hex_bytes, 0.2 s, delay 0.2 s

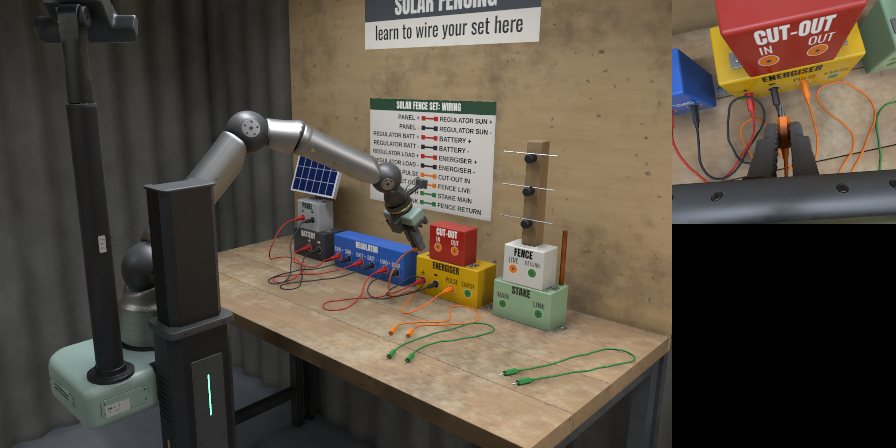R 213 456 1599, 41 87 28, 58 -1 -81, 12. Base. Camera 630, 0 24 97, 100 1 0

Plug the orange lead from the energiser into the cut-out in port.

8407F986080A8067EDFFF800800800
